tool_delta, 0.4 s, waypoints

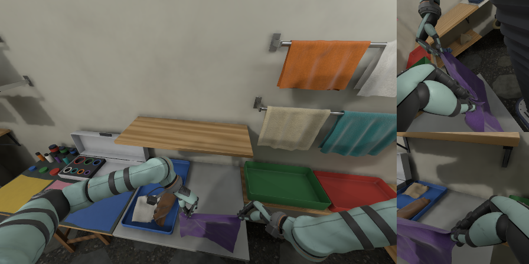R 149 534 229, -67 74 3, 9 5 99, 0, tips 15 37 105, 18 44 106, 4 35 104. L -35 537 241, -2 98 -21, -99 0 10, 0, tips 14 -34 105, 18 -43 106, 3 -37 105. Base. Head 9 36. Camera 768, 0 59 81, 100 0 0

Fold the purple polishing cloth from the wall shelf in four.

R480529520501500501500t502530483i497478489m501493495 L467501525499486500500t503468483i497521489m502510493 B500500500 E500500
